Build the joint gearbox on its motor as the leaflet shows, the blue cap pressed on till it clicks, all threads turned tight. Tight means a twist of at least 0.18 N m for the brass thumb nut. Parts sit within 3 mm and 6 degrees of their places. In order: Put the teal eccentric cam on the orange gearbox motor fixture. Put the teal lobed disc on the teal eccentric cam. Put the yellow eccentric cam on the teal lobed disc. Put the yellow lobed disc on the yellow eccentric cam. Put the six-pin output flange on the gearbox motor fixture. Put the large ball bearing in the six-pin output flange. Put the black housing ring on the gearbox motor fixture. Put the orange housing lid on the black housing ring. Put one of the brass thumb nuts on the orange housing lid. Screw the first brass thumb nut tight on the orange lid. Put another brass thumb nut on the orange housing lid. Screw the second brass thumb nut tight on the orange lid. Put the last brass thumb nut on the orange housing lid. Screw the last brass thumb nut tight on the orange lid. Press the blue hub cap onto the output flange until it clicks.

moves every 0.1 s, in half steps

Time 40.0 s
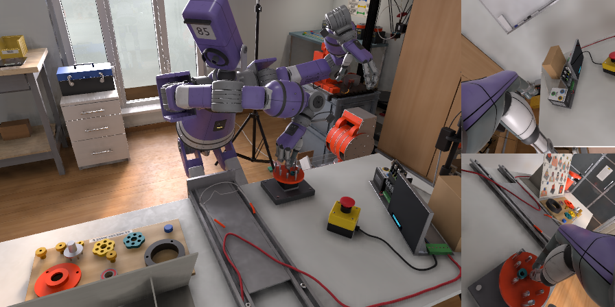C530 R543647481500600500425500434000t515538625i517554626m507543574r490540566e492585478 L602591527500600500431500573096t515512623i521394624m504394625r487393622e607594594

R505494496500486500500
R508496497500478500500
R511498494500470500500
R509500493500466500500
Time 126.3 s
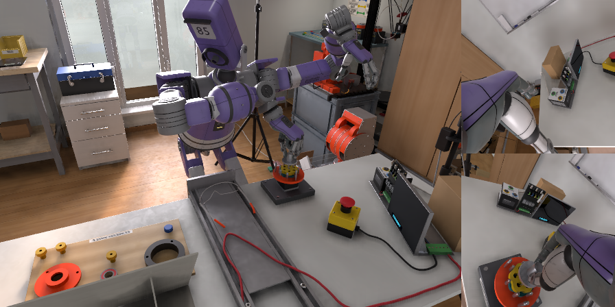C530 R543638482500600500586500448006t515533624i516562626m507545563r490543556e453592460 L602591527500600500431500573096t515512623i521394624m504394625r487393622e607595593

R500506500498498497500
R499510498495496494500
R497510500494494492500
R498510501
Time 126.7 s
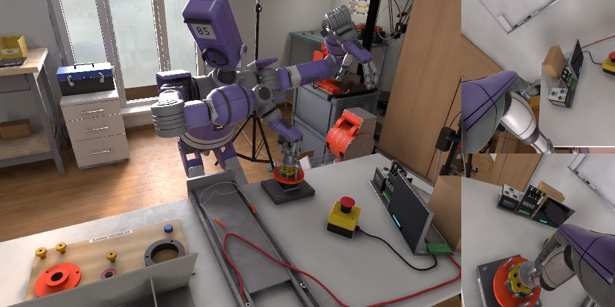C530 R543639481504600497587495451006t515533624i516562626m507545563r490543556e452594459 L602591527500600500431500573096t515512623i521394624m504394625r487393622e607595593

R500510500
R500510500
R500510500e500500500
R500508500e500500500
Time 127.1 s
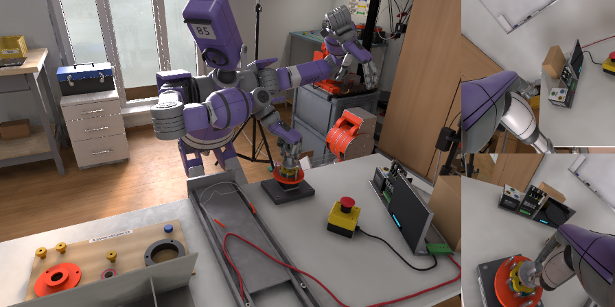C530 R543641481505600496587494451006t515533624i516562626m507545563r490543556e451595459 L602591527500600500431500572096t515512623i521394624m504394625r487393622e607595593

R500508500e500502500
R501510502e499504498
R501510502
R500510500
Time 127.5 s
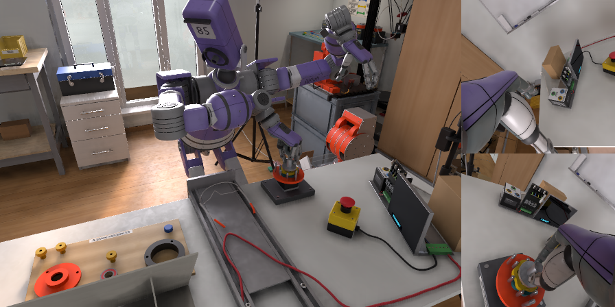C530 R543643482505600497587494451006t515533624i516562626m507545563r490543556e452596459 L602591527500600500431500572096t515512623i521394624m504394625r487393622e607595593

R500508500
hold
hold
hold
Rt501506499i501493498
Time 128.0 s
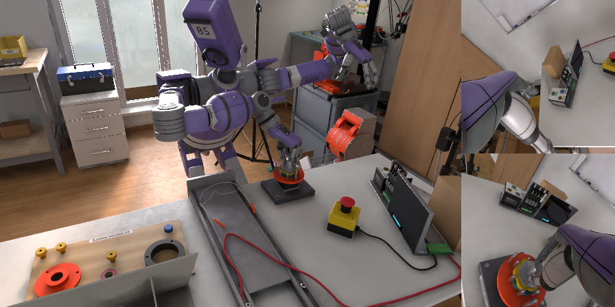C530 R543645482505600496587494451006t515533624i516562626m507545563r490543556e452596459 L602591527500600500431500573096t515512623i521394624m504394625r487393622e607595593

Rt500501500i500499500
Rt500499500i500501500
Rt500499500i500502500
Rt500498500i500502500
Rt500498500i500503500
Rt500496500i500503500
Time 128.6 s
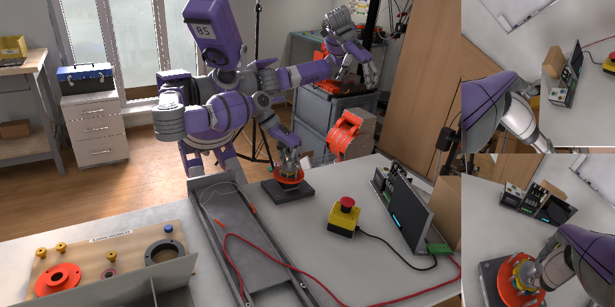C530 R543644482505600496587494451010t515530625i516565626m507545563r490543556e452596459 L602591527500600500431500573096t515512623i521394624m504394625r487393622e607595593

Rm500499504r500499504
Rm500498507r500499505
Rm500499509r500499505
R500494500r500499505
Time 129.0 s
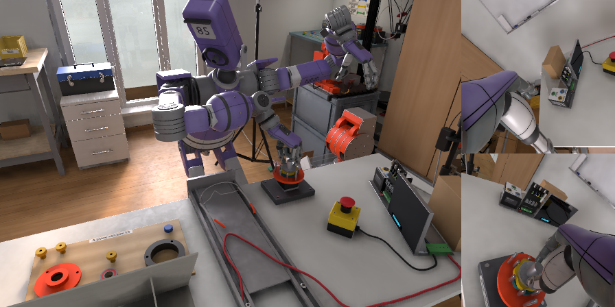C530 R543644482505600496587494451013t515527625i516568626m507543569r490542560e452596459 L602591527500600500431500573096t515512623i521394624m504394625r487393622e607595593

R500480500m499501504r500499505
R488460491t500496500i499503500r500499504
R466444476500502500500t500490500i499509500m500500502
R439448457500508500500t500488500i499511500
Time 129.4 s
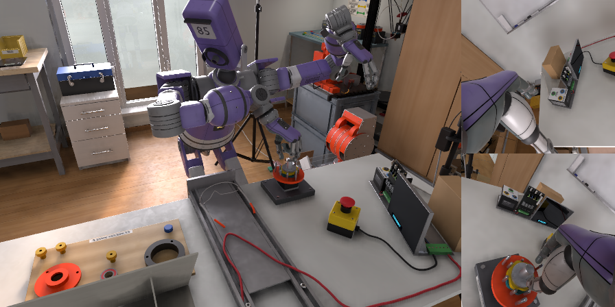C530 R540637480505600496587494451019t515523625i515571626m506544573r490541565e448593459 L602591527500600500431500573096t515512623i521394624m504394625r487393622e607595593

R414466438500516500500m500500501r500500501e401484506
R401488427501524502500i500504499e389496510
R394498422501530502500e389506517
R396500424501534502500e396512522
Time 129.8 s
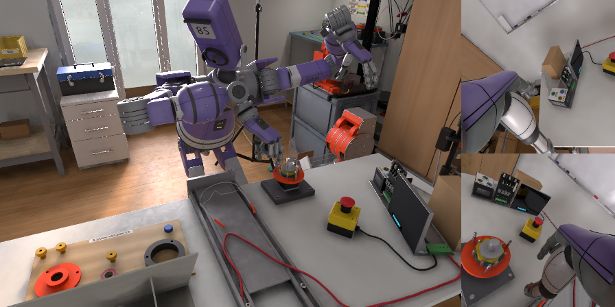C530 R521633466505600496578494438032t515515625i515579625m506543574r490541566e426592461 L602591527500600500431500573096t515512623i521394624m504394625r487393622e607595593

R393502424501536502500e402510530
R394500422501538502500
R396500424502542503500
R396500424502544503500
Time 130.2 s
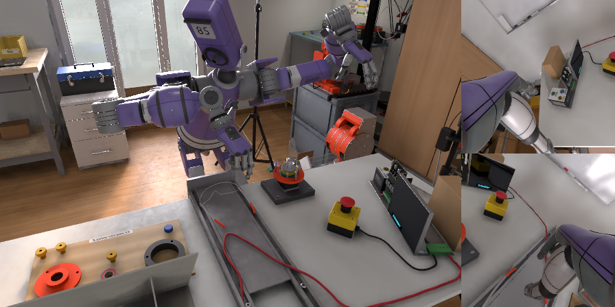C530 R498633449503600497558495419032t515514625i515579625m506543574r490541566e407595468 L602591527500600500431500573096t515512623i521394624m504394625r487393622e607595593

R397500426501544502500
R393500421501546502500
R396500424501546502500e457504533
R394500422501546502500e460504531
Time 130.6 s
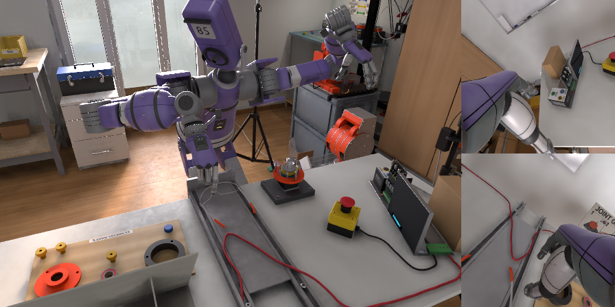C530 R476633434501600498529497404032t515514625i515579625m506543574r490541566e395598476 L602591527500600500431500573096t515512623i521394624m504394625r487393622e607595593

R396498424501544502500e470504526
R396500424501544502500
R396500424500544500500
R394500422500542500500
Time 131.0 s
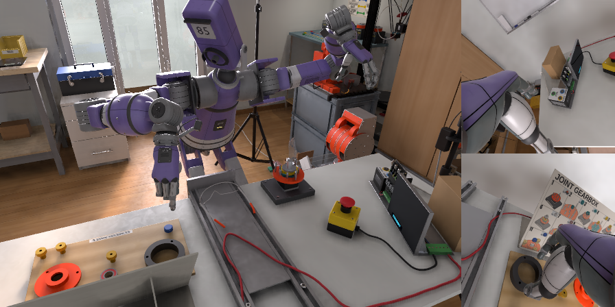C530 R454633418501600499497499400032t515514625i515579625m506543574r490541566e389599480 L602591527500600500431500573096t515512623i521394624m504394625r487393622e607595593

R397500423501538502500
R396502424501534502500
R396506424500532500500e500498500 Le500500500
R401524427500528500500e503500498
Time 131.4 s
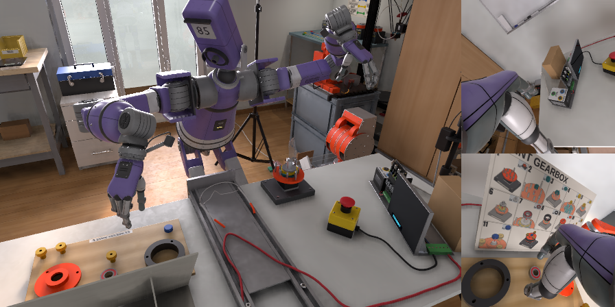C530 R432634402501600501472501404032t515514625i515579625m506543574r490541566e388600481 L602591527500600500431500573096t515512623i521394624m504394625r487393622e607595593

R418552437498520501500e505510496
R436584451498514501500e502520496
R460602468
R481596485
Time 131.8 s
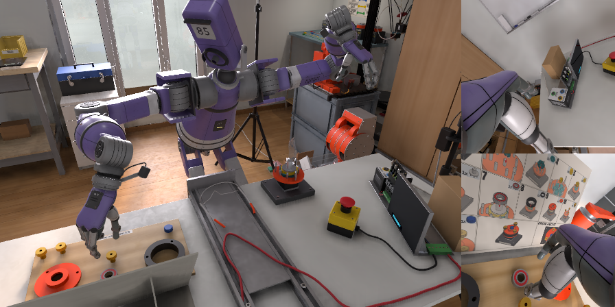C530 R418648392501600501461501408032t515514625i515579625m506543574r490541566e389603480 L602591526500600500431500573096t515512623i521394624m504394625r487393622e607595593

R494584492
R500564497
R502542499
R501522502
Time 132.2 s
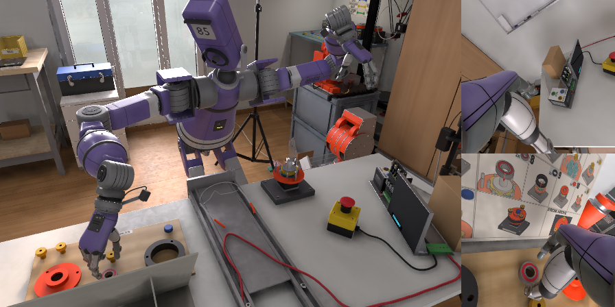C530 R417662391500600500462500408032t515514625i515579625m506543574r490541566e389607480 L602591527500600500431500573096t515512623i521394624m504394625r487393622e607595593

R501510502
hold
hold
hold
R497506492
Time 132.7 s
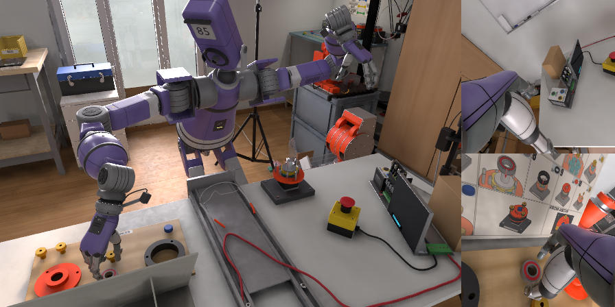C530 R417664391500600500462500408032t515514625i515579625m506543574r490541566e389607480 L602591527500600500431500573096t515512623i521394624m504394625r487393622e607595593

R496512488
R497516490
R498516497
R500514500
